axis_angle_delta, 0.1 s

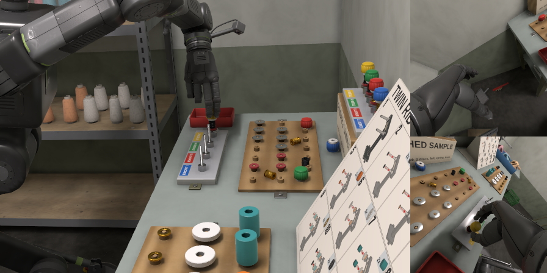R 486 -140 83, 0 -3 -100, -4 -100 3, 32, tips 15 23 124, 24 70 126, 6 70 125, -10 40 66, -21 39 59. L 468 253 196, 0 0 -100, -100 0 0, 96, tips 15 12 123, 21 -106 124, 4 -106 125, -13 -107 122, -28 -104 102. Base. Camera 363 -1309 508, 8 92 -39, 99 -12 -7

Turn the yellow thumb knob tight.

right position: -0.1 -0.1 -0.1; rotation: -0.02 0.01 1.00 31.0; gripper: 3.2; thumb: 0.0 0.0 0.0; middle: 0.0 0.0 0.0; ring: 0.0 0.0 0.0; little: 0.0 0.0 0.0
left position: 0.0 0.0 -0.1; rotation: 0.88 0.46 0.14 0.1
base: 0.0 0.0 0.0
